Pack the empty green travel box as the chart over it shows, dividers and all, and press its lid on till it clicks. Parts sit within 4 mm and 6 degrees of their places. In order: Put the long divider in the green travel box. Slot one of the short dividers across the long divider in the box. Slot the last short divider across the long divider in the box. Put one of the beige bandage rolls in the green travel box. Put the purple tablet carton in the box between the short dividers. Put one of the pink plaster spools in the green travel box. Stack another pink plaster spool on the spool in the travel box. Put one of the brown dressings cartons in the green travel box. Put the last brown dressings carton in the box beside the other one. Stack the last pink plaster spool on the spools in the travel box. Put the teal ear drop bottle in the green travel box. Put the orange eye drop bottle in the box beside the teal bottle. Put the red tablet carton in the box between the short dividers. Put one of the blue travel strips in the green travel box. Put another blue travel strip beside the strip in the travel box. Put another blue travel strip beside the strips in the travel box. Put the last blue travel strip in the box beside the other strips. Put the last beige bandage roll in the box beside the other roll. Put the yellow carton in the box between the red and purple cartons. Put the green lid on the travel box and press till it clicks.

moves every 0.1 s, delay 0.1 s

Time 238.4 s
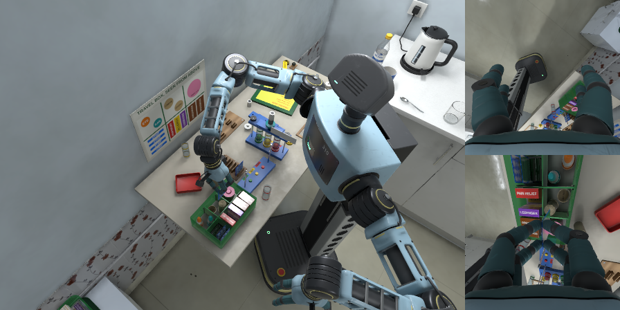C556 R493757379520597486425525561000t519492630i519507631m481508631r481492631e505687458 L546721281500600500401500513112t519566631i519434631m481434631r481566631e614699267

R492505440
R494512457
R497514477
R498513492
R499508500
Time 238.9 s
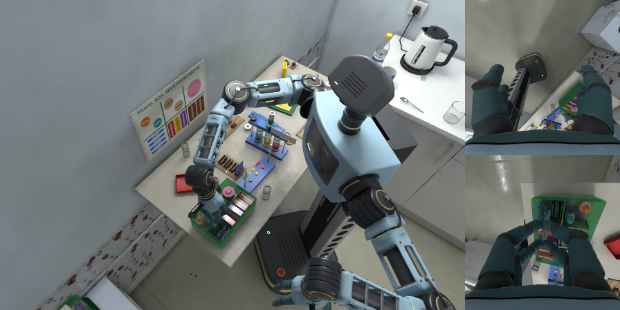C556 R489760354522596485425526560000t519492630i519507631m481508631r481492631e506693433 L546721280500600501401500513112t519566631i519434631m481434631r481566631e613700267

R500505502
hold
R501501501
hold
hold
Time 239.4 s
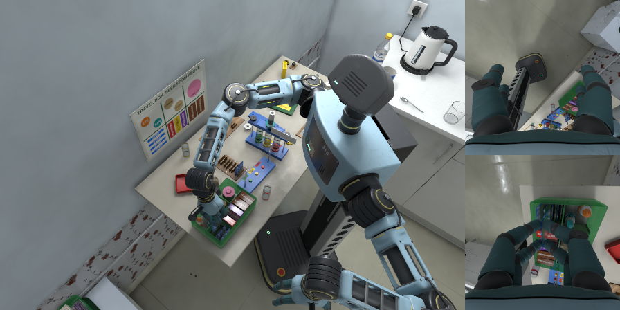C556 R489762354521597484425526560000t519492630i519507631m481508631r481492631e506694432 L546721280500600501401500513112t519566631i519434631m481434631r481566631e613700267

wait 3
R501499502
hold
hold
R499501505497502497500
R498505507496503495500
R497514506497503494500
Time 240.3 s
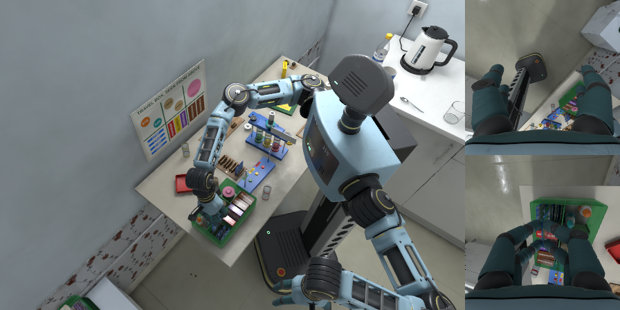C556 R489762354521596483425527560000t519492630i519507631m481508631r481492631e506695433 L546721280500600501401500513112t519566631i519434631m481434631r481566631e613700267

R498523502501501494500
R498529499504500495500
R499530497505500496500
R500524498
R501516500
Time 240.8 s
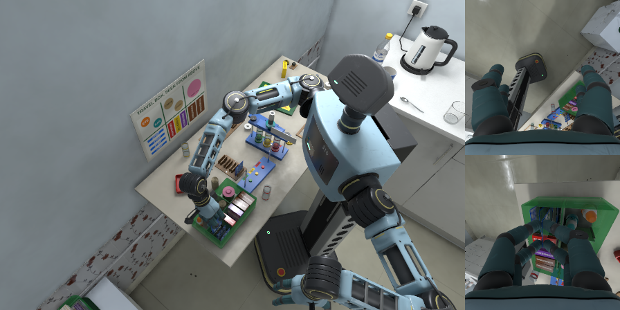C556 R487772354529594484429533563000t519492630i519507631m481508631r481492631e507702429 L546721280500600501401500513112t519566631i519434631m481434631r481566631e613700267

R501510502
R501508503
R501509502
R501510501
R500507499
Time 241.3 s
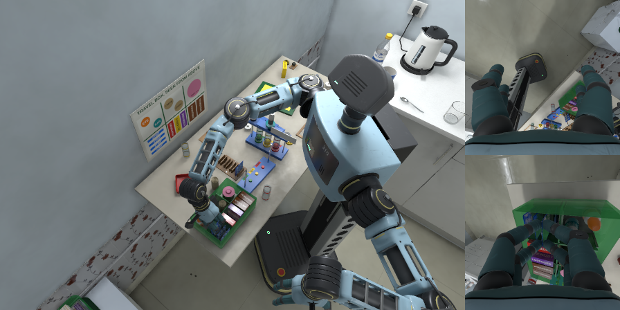C556 R487778354530594485429532563000t519492630i519507631m481508631r481492631e508706427 L546721281500600501401500513112t519566631i519434631m481434631r481566631e613700267

hold
R501501502496500503500
R504502506494500506500
R506502506496500508500
R507501503500500507500
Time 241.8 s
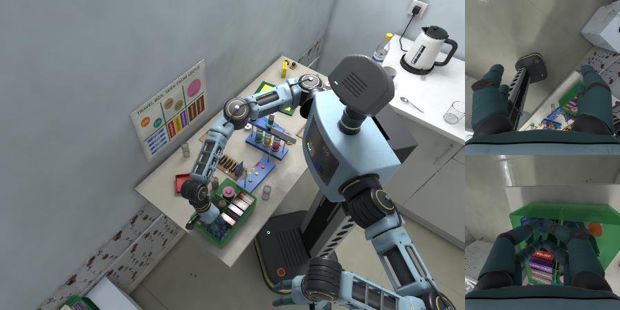C556 R487780354527595482428532562000t519492630i519507631m481508631r481492631e507706430 L546721280500600501401500513112t519566631i519434631m481434631r481566631e613700267

R505499501502500505500
hold
hold
hold
hold
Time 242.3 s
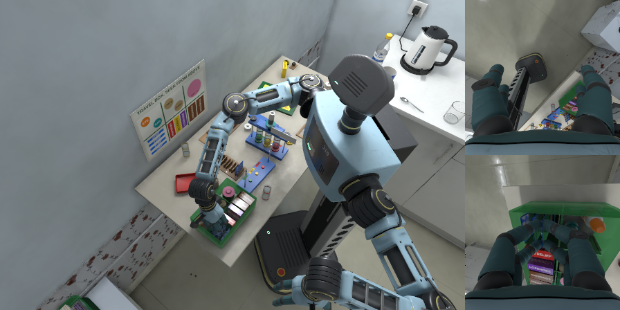C556 R489780354520596483426527562000t519492630i519507631m481508631r481492631e506704432 L546721280500600501401500513112t519566631i519434631m481434631r481566631e613700267

Rt500503500i500495498m500495498r500505498
R501500501t500501500i500498499m500498499r500502499
Rt500499500i500501500m500501500r500499500
Rt500498499i500502500m500502500r500498500
hold
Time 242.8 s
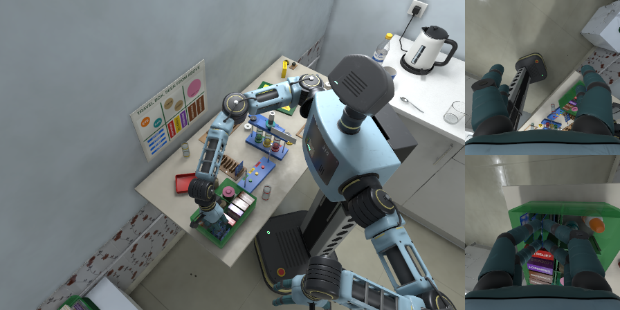C556 R489781354520596483426527562001t519491631i519508631m481509631r481491631e506704431 L546721280500600501401500513112t519566631i519434631m481434631r481566631e613700267

hold
R501498502i500502500m500501500r500499500
R501492501t500499501i500502500r500498500
R501486501i500502500m500502500
R501482501
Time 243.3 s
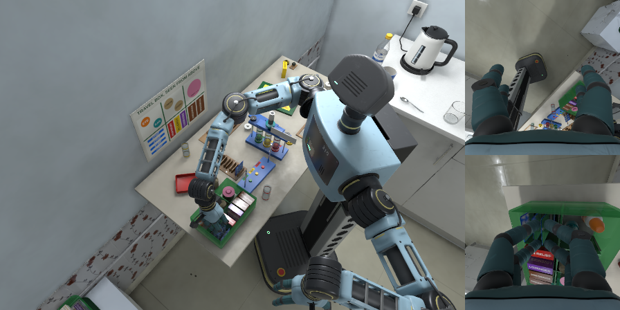C556 R489780354520596483426527562005t519489630i519510631m481510631r481490631e506704432 L546721280500600501401500513112t519566631i519434631m481434631r481566631e613700267

R501482501
R501488501
hold
R501498502
hold
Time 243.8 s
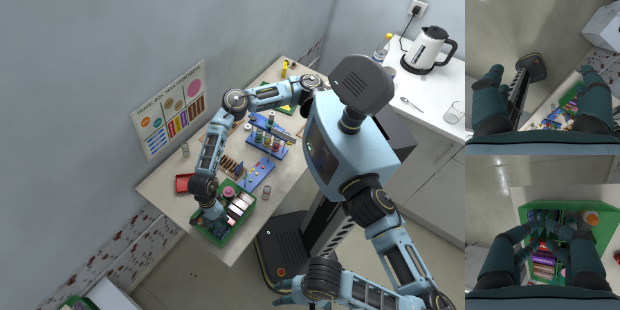C556 R489774354520596483426527562007t519488631i519512631m481512631r481488631e506701433 L546721280500600501401500513112t519566631i519434631m481434631r481566631e613700267

hold
hold
R502491509t500493500i500508500m500507500r500493500e498491506 Le500500500
R504484518t500492500m500508500r500492500
R508482538
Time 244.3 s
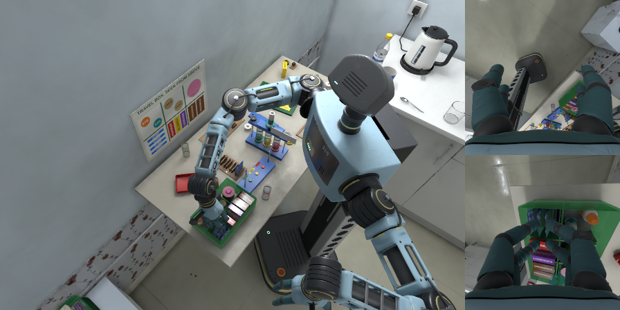C556 R489773355520596483426527562010t519487631i519513631m481513631r481487631e506700433 L546721280500600501401500513112t519566631i519434631m481434631r481566631e613700267

R511485556500500500500
R514489570501500500500
R515492576
R516493576501499500500e510488568
R517494576e517489568
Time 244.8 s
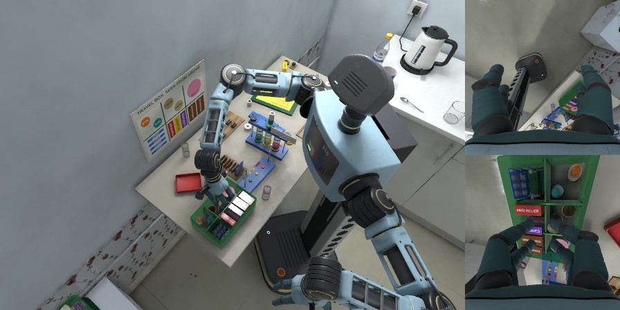C556 R493767378519597483426526562023t519480631i519519631m481520631r481481631e505692458 L546721281500600501401500513112t519566631i519434631m481434631r481566631e613700267

R520496575
R524498574
R529502572502500499500
R532507567
R528513553502499500500
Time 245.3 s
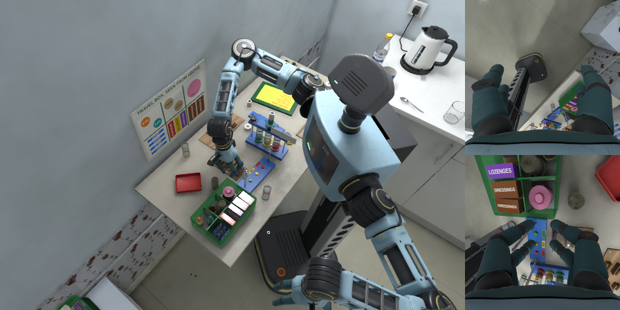C556 R503766410518597483426525562023t519480631i519519631m481520631r481481631e517689488 L546721280500600501401500513112t519566631i519434631m481434631r481566631e614700267

R522517538
R512517521
R505513509
R502508502
R501504500
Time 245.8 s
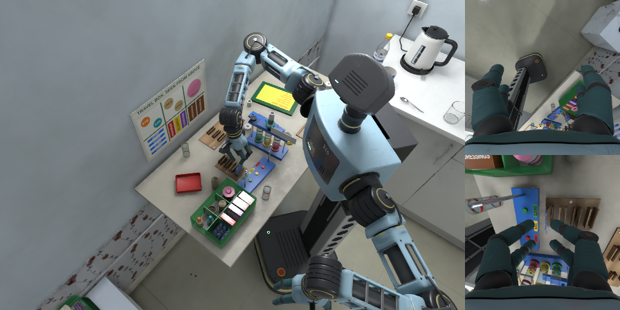C556 R512772425518597484425524562023t519480631i519519631m481520631r481481631e528694501 L546721281500600501401500513112t519566631i519434631m481434631r481566631e613700267

hold
hold
hold
R501500501
hold
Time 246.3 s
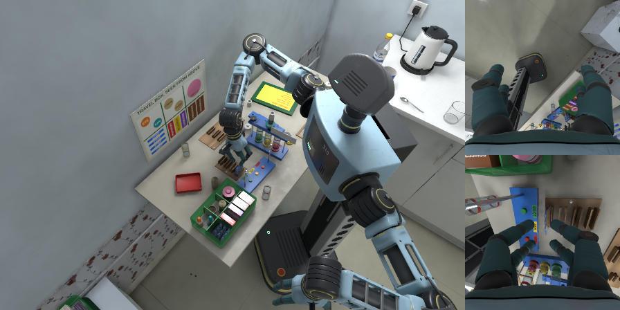C556 R512773425519597485425524562023t519480631i519519631m481520631r481481631e527695501 L546721281500600501401500513112t519566631i519434631m481434631r481566631e613700267

hold
hold
hold
R501500500
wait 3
R501502500t500505500i500495500m500496500r500504500
R501505498
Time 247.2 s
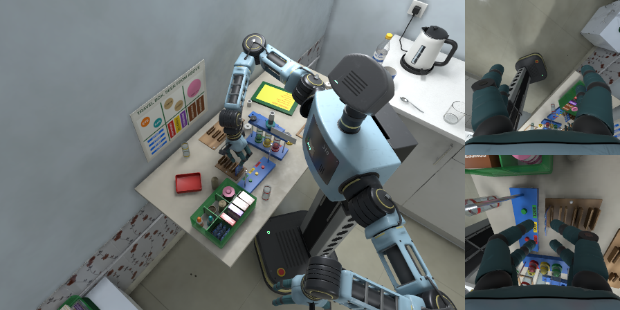C556 R512773425519597485425524562023t519481631i519519631m481520631r481481631e527695501 L546721281500600501401500513112t519566631i519434631m481434631r481566631e613700267

R501512498m500496500r500504500
R500518499t500502499i500496499m500497499r500503499
R500521500t500507498i500489496m500490497r500510497
R501519501t500502499i500497499m500498499r500502499
R501512501t500504499i500493498m500494498r500506498
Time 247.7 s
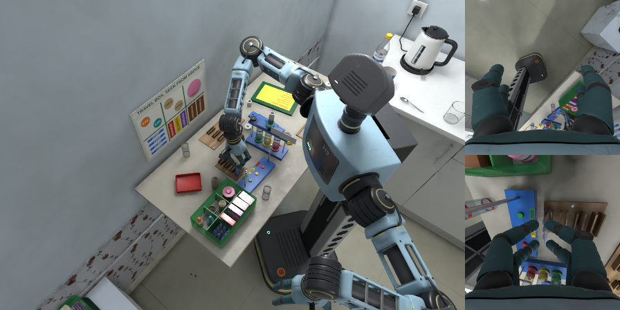C556 R512780424519597485425524562005t519489630i519510629m481512629r481489629e525696499 L546721281500600501401500513112t519566631i519434631m481434631r481566631e613700267

R501505501499500500500t500497501i500505502m500503502r500496502
hold
Rr500496502
Rt500498501
hold
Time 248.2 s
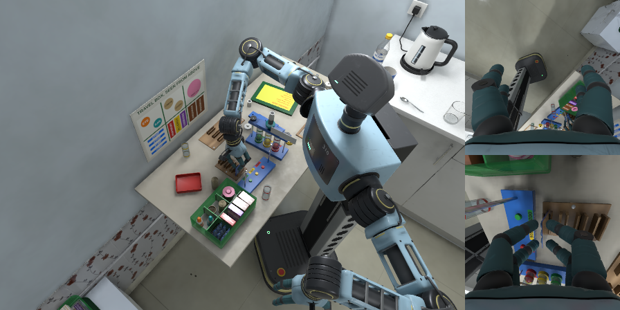C556 R512782424519597484425525562011t519486631i519513631m481513631r481486631e525697499 L546721281500600501401500513112t519566631i519434631m481434631r481566631e613700267

hold
Rt500505500i500495500m500495500r500505500
hold
Rt500506500i500495500m500495500r500505500
Rt500505500i500495500m500495500r500505500
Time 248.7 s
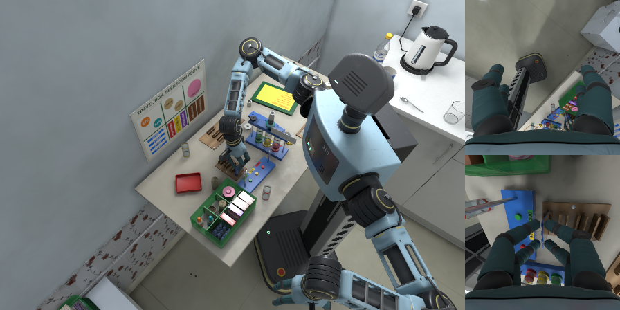C556 R512782424519597484425525562004t519490631i519510631m481510631r481490631e525697499 L546721281500600501401500513112t519566631i519434631m481434631r481566631e613700267

Rt500505500i500495500m500495500r500505500
Rt500502499i500497499m500497499r500503499
R501497500t500505497i500493496m500493496r500507496
R501488501t500506496i500491495m500492495r500508495
R500474499t500505497m500492496r500508496
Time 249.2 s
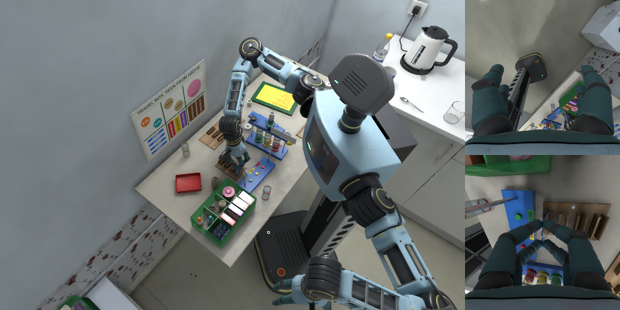C556 R512782424519597484425525562000t519492631i519508631m481508631r481492631e525697499 L546721281500600501401500513112t519566631i519434631m481434631r481566631e613700267

R497458494
R492448484i500492497m500493497r500507497
R484448469i500493497
R477455454
R473468441
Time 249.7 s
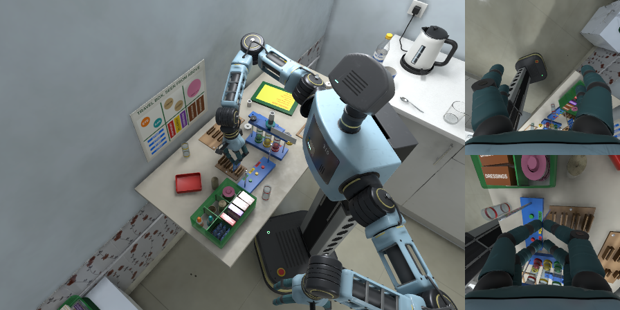C556 R508763418519597484425524562000t519492631i519508631m481508631r481492631e524692498 L546721281500600500401500513112t519566631i519434631m481434631r481566631e613700267

R474479433
R477489429499500499500
R479494428e474498429
R480498428e481501429
R480500428e487505426
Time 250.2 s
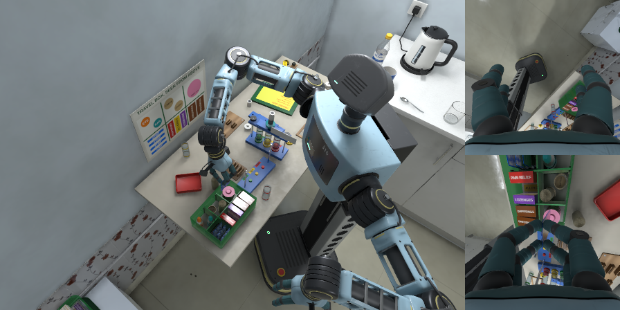C556 R495755388521597485425525561000t519492631i519508631m481508631r481492631e509687471 L546721280500600500401500513112t519566631i519434631m481434631r481566631e613700267

R480502430498500501500e493510426
R481504434
R484510449498500501500
R490515465
R495515483
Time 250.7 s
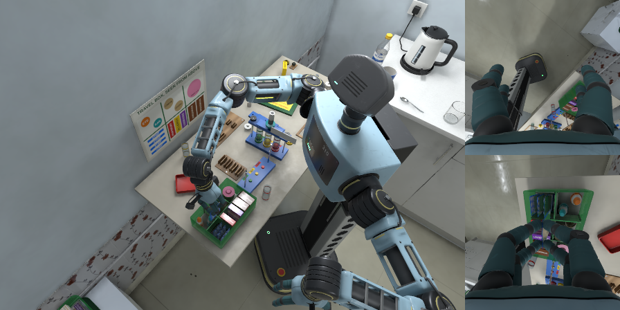C556 R486757360521596484425527561000t519492631i519508631m481508631r481492631e505691440 L546721280500600501401500513112t519566631i519434631m481434631r481566631e613700267

R498512495
R499508501
hold
hold
hold
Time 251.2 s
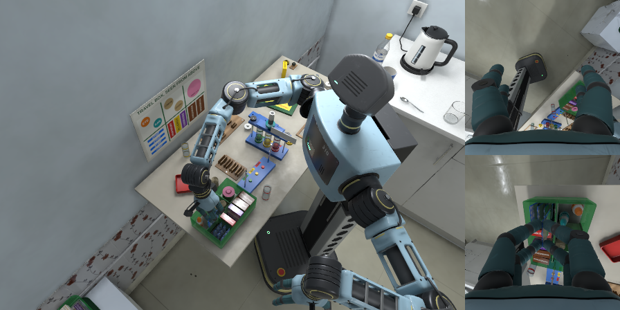C556 R485762357520596483425526561000t519492631i519508631m481508631r481492631e506695435 L546721281500600501401500513112t519566631i519434631m481434631r481566631e613700267

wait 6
R501499502
hold
hold
R501500502499500499500
R500502503497500497500
